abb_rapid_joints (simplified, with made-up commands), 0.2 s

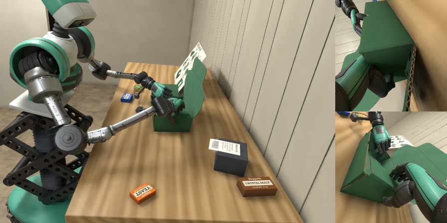R joints 44 36 -24 96 89 -60 -66, 592 -100 73, 39 37 -84, 10 90 43, 61, tips 15 9 124, 21 86 126, 4 84 125, -12 85 122, -28 87 109. L joints 28 45 -32 117 32 -29 -53, 596 126 47, 89 8 -44, -13 99 -10, 0, tips 15 -38 106, 19 -51 108, 6 -45 63, -10 -43 56, -22 -42 51. Torso joints 167. Base. Camera 489 -1100 589, 6 90 -44, 100 -2 9
T_ROB_R: MoveAbsJ [44.4,35.6,-24.1,96.2,89.1,-59.9,-65.8], v10, fine, tool0;
T_ROB_R: g_MoveTo 60.8;
T_ROB_R: Set_thumb [15.0,9.3,124.5];
T_ROB_R: Set_index [21.0,85.8,125.9];
T_ROB_R: Set_middle [4.0,84.5,125.1];
T_ROB_R: Set_ring [-12.5,85.3,122.1];
T_ROB_R: Set_little [-27.8,87.0,109.3];
T_ROB_L: MoveAbsJ [28.5,44.9,-31.7,116.7,32.3,-29.1,-53.5], v10, fine, tool0;
T_ROB_L: g_MoveTo 0.0;
T_ROB_L: Set_thumb [15.0,-38.0,105.7];
T_ROB_L: Set_index [19.5,-51.3,108.4];
T_ROB_L: Set_middle [6.3,-44.8,62.6];
T_ROB_L: Set_ring [-10.0,-43.3,55.7];
T_ROB_L: Set_little [-21.9,-41.9,50.8];
Set_torso [167.4];
Set_base [0.0,0.0,0.0];

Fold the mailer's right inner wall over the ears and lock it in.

T_ROB_R: MoveAbsJ [45.7,36.2,-25.9,96.9,86.0,-60.4,-63.6], v40, fine, tool0;
T_ROB_R: g_MoveTo 60.3;
T_ROB_R: Set_thumb [15.1,9.0,124.4];
T_ROB_R: Set_index [21.9,83.9,125.8];
T_ROB_R: Set_middle [4.0,84.9,125.0];
T_ROB_R: Set_ring [-12.5,85.3,122.0];
T_ROB_L: MoveAbsJ [27.1,44.3,-31.5,116.2,30.2,-27.0,-54.1], v30, fine, tool0;
T_ROB_L: Set_thumb [19.1,-53.5,96.2];
T_ROB_L: Set_index [22.2,-36.6,97.2];
T_ROB_L: Set_middle [6.3,-44.5,62.8];
T_ROB_L: Set_ring [-10.1,-43.6,55.5];
T_ROB_L: Set_little [-21.3,-41.2,51.4];
Set_base [0.0,-0.1,0.0];
